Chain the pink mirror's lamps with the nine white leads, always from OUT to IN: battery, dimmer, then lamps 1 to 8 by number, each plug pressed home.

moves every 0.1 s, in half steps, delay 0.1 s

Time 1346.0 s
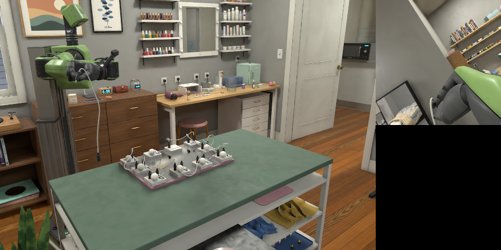C517 R409530491519523404410466474001t514534624i516556626m507545566r490541559e353530564

hold
hold
hold
hold
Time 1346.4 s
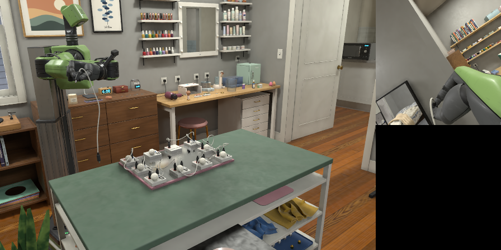C517 R409530491519523404410466474001t514534624i516556626m507545566r490541559e353530564

hold
R496506511498504504500
R494512521496506511500
R494518524497506515500
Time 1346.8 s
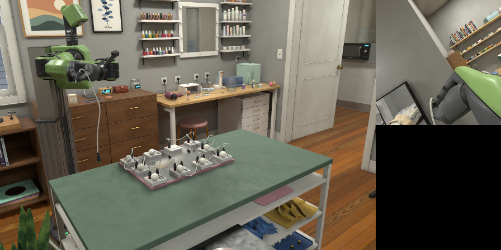C517 R408530493517522404410464476001t514534624i516556626m507545566r490541559e353530564

R494522524497506515500
R495532522498504517500
R497540518500502518500
R501548517503498519500
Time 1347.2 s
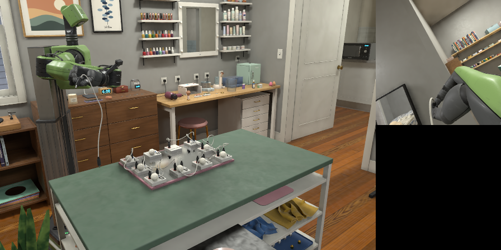C517 R407536497511522403414453480001t514534624i516556626m507545566r490541559e353530564

R504554517504496517500
R506564523507492521500
R509572529508488522500
R513580538510482525500
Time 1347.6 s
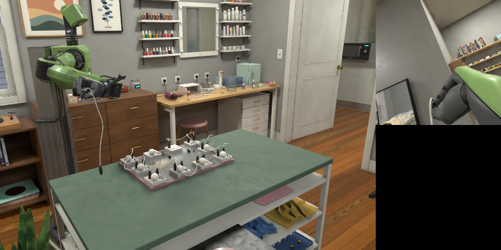C517 R408548501511527404422442475001t514534624i516556626m507545566r490541559e353532564

R517584548510478525500t502509498i502491497
R519582560512476524500t502510497i502489496m500500499r500501499
R522580570514474523500t502512497i502488496m500500498r500501498
R524572576518470519500t502513496i502487495
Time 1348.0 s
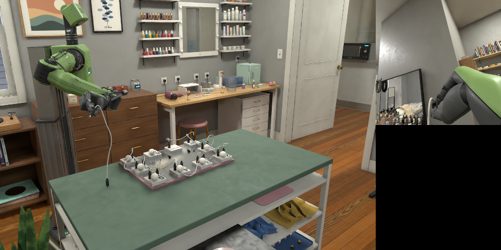C517 R412565512521536409438433459001t514534624i516555626m507545565r490542558e352535564

R522566580520470515500t502514496i502486495m500500498
R518564584523470509500t502514495i503485494r500501499
R516562585527472504500
R514560582530474499500i502485494
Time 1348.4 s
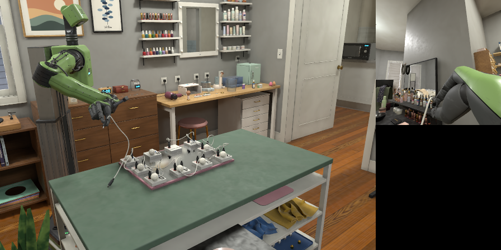C517 R417580529535551421456435438001t514534624i517555626m507545563r490543556e351537564

R511558582533476496500t502514496
R509554576535482492500
R507552572535488486500t502513496i502487495
R507550565536492483500t503512497i502489496
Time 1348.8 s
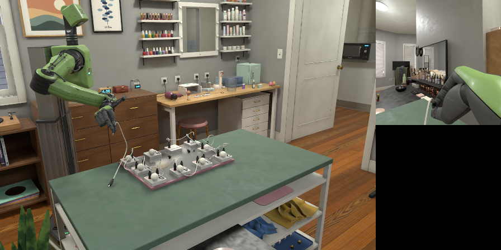C517 R419592546547565441463453420001t514534624i516555626m507545563r490543556e346544564

R507550559536496483500t502508498i501492498
R508552550536504483500i501493498m500500501r500499501
R507556546536510483500m500500502r500499502
R505560540534514485500i502491497
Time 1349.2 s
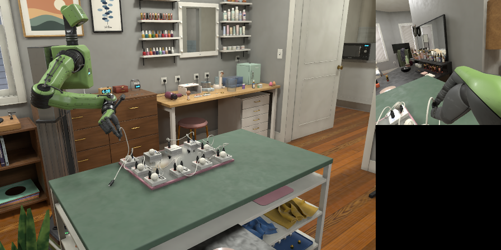C517 R421603558556571458459479411001t514534624i516556626m507545563r490543556e341560568

R504562536531516487500
R503556532526516491500i501492497m500500501
R503546526522514495500
R503526516
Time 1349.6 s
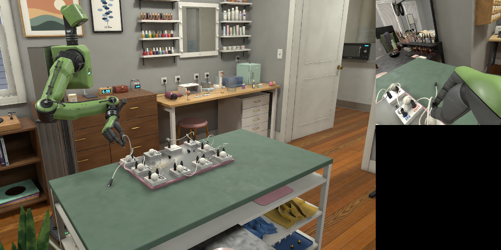C517 R422615565558574466448501414001t514534624i516556626m507545565r490542558e339578577

R501508507504502499500
hold
hold
R500500500
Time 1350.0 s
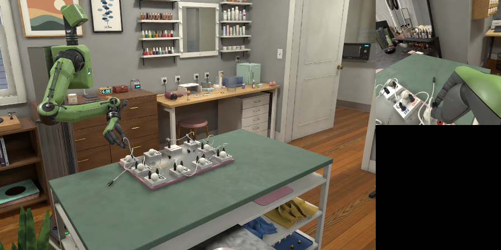C517 R422617567558575467447504416001t514534624i516556626m507545566r490542558e339582580

hold
R502502499
hold
hold
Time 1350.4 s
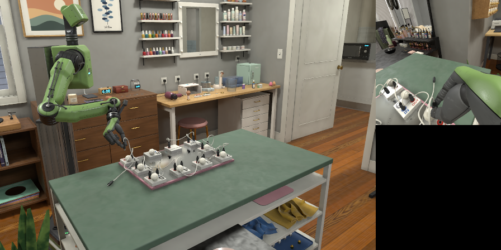C517 R422617567558575468447504416001t514534624i516556626m507545566r490542558e339582580

hold
R500518500504500507500
R500536497506498513500
R500542497505490512500
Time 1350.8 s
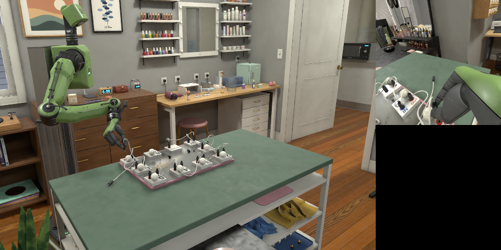C517 R422620567555577469447504416001t514534624i516556626m507545566r490542558e340583581

R500536497502484506500
R499528498501482502500
R499520498500486500500
R500510500
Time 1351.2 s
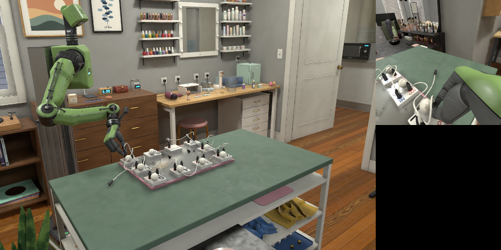C517 R422627566555580475455503411001t515534624i516556626m507545566r490542558e337584582

hold
hold
hold
hold
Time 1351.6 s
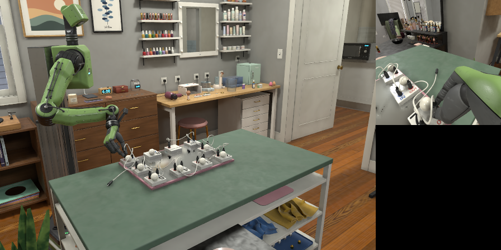C517 R422627566555580476457503410001t515534624i516556626m507545566r490542558e336584581

hold
hold
R500500503
hold
hold
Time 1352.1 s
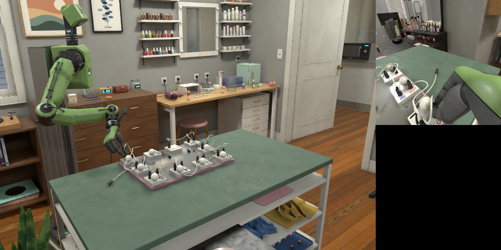C517 R422627566555580477457503410001t515534624i516556626m507545566r490542558e336584581

R500500500500500500500
hold
hold
hold
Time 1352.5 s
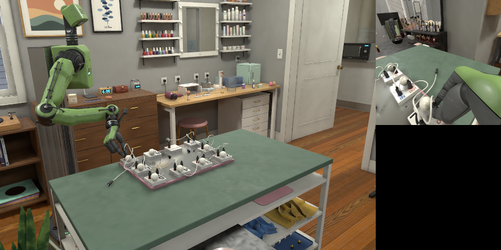C517 R422628566555580477457503410001t515534624i516556626m507545566r490542558e336584582

hold
hold
hold
Rt500507498m500499501r500499501
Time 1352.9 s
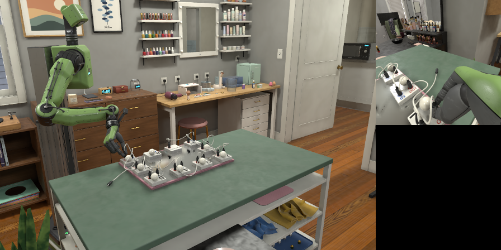C517 R422628566555580477457503410001t515534624i516556626m507545566r490542558e336584582

hold
hold
R500502500500498500500
R499504498
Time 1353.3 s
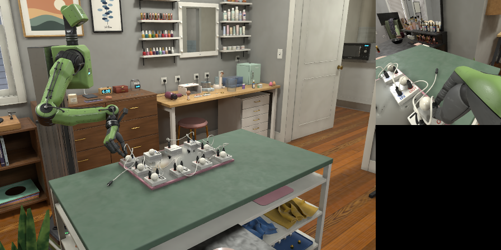C517 R422628566555580477457503410001t514534624i516556626m507544566r490541559e336584582

R497506500500496500500
R498504501500496500500
R500504500500496500500
R500504500500496500500
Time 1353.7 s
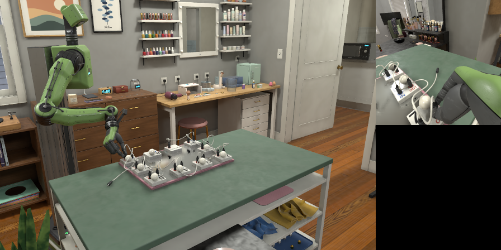C517 R422628566556580478459503409001t514534624i516556626m507544566r490541559e335583581

R500504500
Rt501509498
Rt502510497i502490497m500501499r500501499
Rt502511497i502489496m500501498r500501498
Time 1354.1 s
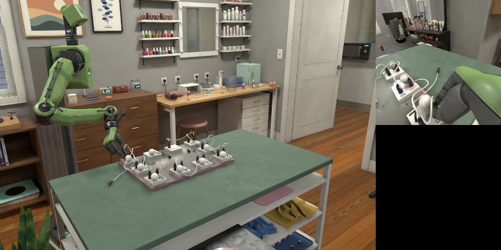C517 R422629566556580479461503408001t514534624i516556626m507544566r490541559e335582581

Rt501513496i502486495
R502504499500498500500t501515495i502484494m500500498
R502504499500496500500r500501499
R502506499500496500500
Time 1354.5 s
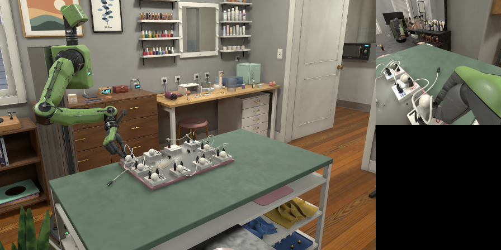C517 R422629566557580479462503408000t514535624i516556626m507545564r490542557e335582581

R502506499m500500499
R500506497500498500500
hold
hold
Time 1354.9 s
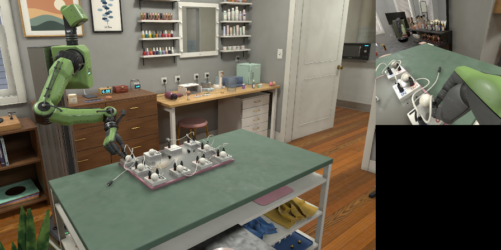C517 R422629566557579480463503407000t514535624i516556626m507545563r490543556e334582580

R502504499
Rt502516495i503483494
R502504499501498502500
R502506499i503482493
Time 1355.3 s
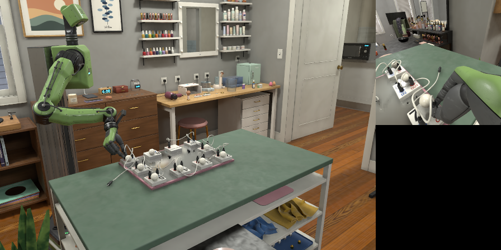C517 R422629566557579480463503407000t514535624i516556626m507545563r490543556e334581580

R500508497501496502500t501517494
R500508497
R500508497
hold
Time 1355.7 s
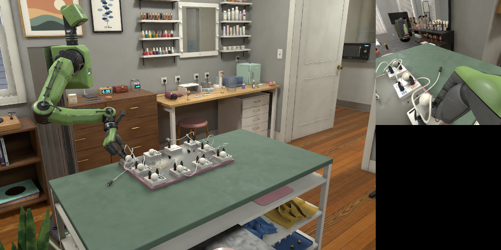C517 R422630566558580481465503406000t515535624i516555626m507545563r490543556e334581580

R502508499501498502500
hold
hold
R500508497t501518493i503481492
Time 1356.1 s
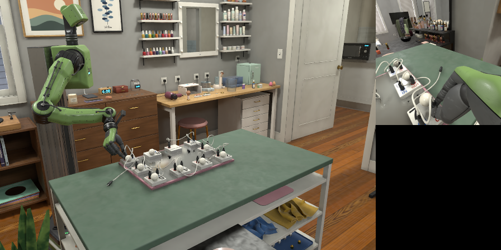C517 R422630566558580482466503406000t515535624i516555626m507545563r490543556e334581580

R499510496t502519493i504480492
R501510494500498500500
R501512494501496502500
hold
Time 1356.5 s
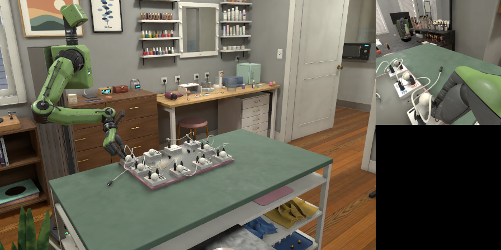C517 R422630566558579482467503406000t515535624i516555626m507545563r490543556e333580579

R500510497
hold
hold
Rt500520493
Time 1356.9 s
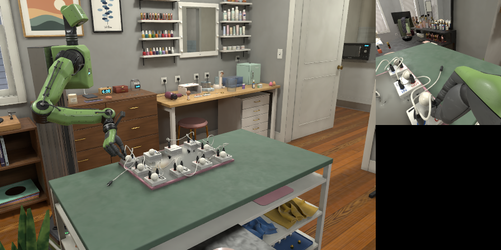C517 R422631566558580483468503405000t516535624i516555626m507545563r490543556e333580579

hold
R502506499502498499500
R502508499502496499500
R500508497501496502500
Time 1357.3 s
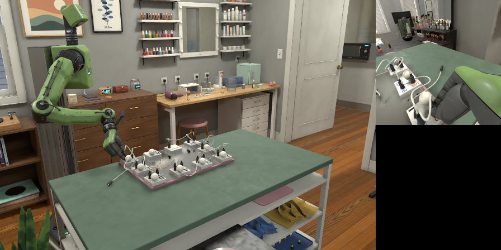C517 R422631566559579484469504405000t515535624i516555626m507545563r490543556e333580579

R500508497501496502500
hold
hold
R503504497
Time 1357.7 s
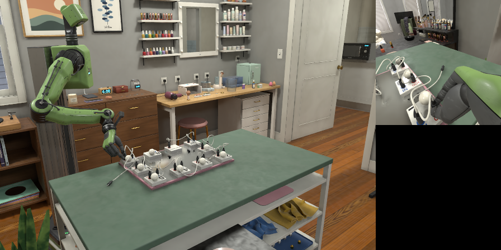C517 R422631566559579485471504404000t515536624i516555626m507545563r490543556e332579578

R503502497500500503500t500514495i502484494
Rt500505499i501495499
Rt501499500i500501500
Rt501498500i500502500
Rt501497500i500503500
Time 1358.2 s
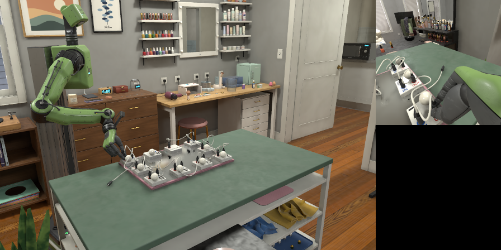C517 R422631566558580484470503404001t514534624i516557627m507545563r490543556e332579578

R502500499t501497500i500504500
Rt501492500i499509499m500501503r500498504
Rm500499504r500499505
Rt500498500i499505499m499499508r500499505
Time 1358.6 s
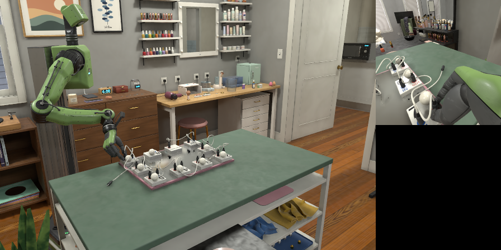C517 R422632566558580484471503404009t515529624i516561626m507545564r490543557e332579579

Rm499500505r500499505
R498498501m499501504r500499504
R490492503499500498500i500499500m500500502r500499503
R478482505496500498500t500501500m500500502r500499502
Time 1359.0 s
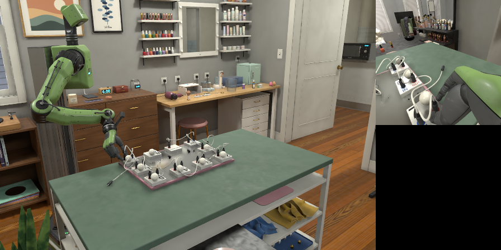C517 R422632566558580484471503404013t515527624i515567625m506544571r490541564e332579578

R464472509494502499500m500500502
R453464513492502499500m500500502
R453450513490504498500
R462442511485502497500
